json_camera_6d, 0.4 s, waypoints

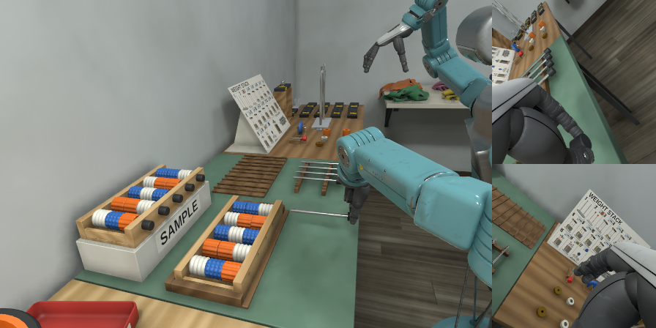R 455 -310 1036, 7 93 37, -88 -12 46, 96, tips 15 -12 123, 21 106 124, 4 106 125. L 242 114 719, 2 92 40, -20 39 -90, 6, tips 15 -32 124, 16 -61 125, 6 -45 63. Base. Camera 447, -7 -93 -37
{"right": {"position": [0.455, -0.310, 1.036], "rotation": [-0.474, 0.358, -0.805, -0.878, -0.124, 0.462], "gripper": 0.096, "thumb": [0.015, -0.012, 0.123], "index": [0.021, 0.106, 0.124], "middle": [0.004, 0.106, 0.125]}, "left": {"position": [0.242, 0.114, 0.719], "rotation": [0.978, 0.059, -0.198, -0.205, 0.394, -0.896], "gripper": 0.006, "thumb": [0.015, -0.032, 0.124], "index": [0.016, -0.061, 0.125], "middle": [0.006, -0.045, 0.063]}, "base": [0.000, 0.000, 0.000]}

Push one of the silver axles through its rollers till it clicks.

{"right": {"position": [0.455, -0.310, 1.036], "rotation": [-0.474, 0.359, -0.804, -0.878, -0.124, 0.462], "gripper": 0.096, "thumb": [0.015, -0.012, 0.123], "index": [0.021, 0.106, 0.124], "middle": [0.004, 0.106, 0.125]}, "left": {"position": [0.184, 0.185, 0.582], "rotation": [0.977, 0.062, -0.202, -0.210, 0.387, -0.898], "gripper": 0.000, "thumb": [0.017, -0.051, 0.117], "index": [0.019, -0.043, 0.118], "middle": [0.006, -0.045, 0.063]}, "base": [0.000, 0.000, 0.000]}
